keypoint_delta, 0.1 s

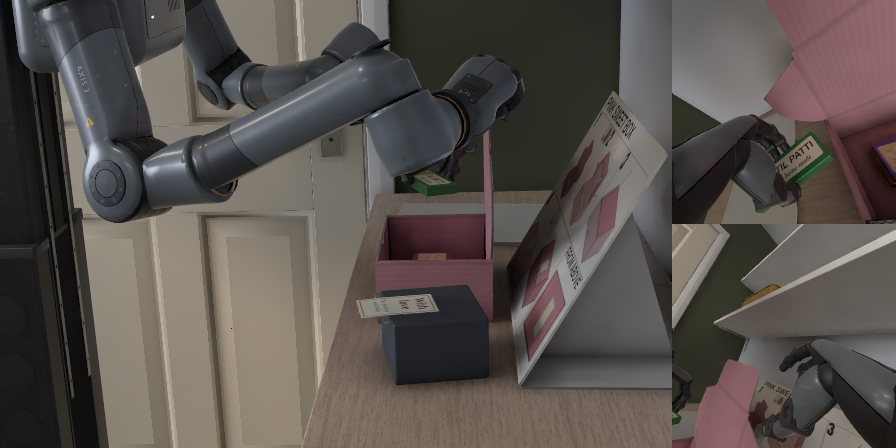R 169 218 1228, 31 52 80, 55 -78 30, 46, tips 17 3 124, 27 88 125, 6 44 75, -13 40 67. L 124 375 1588, 0 100 0, -98 0 -21, 45, tips 17 -17 123, 26 -79 124, 6 -79 124, -15 -78 121. Base. Camera 506, -1 27 96, 100 5 0

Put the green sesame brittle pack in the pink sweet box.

R500500499503497502498504500t500500500i500499500m500500500r500500500 L494500441513499509486500489t500490498i500506499m500503500r500502500 B500500500
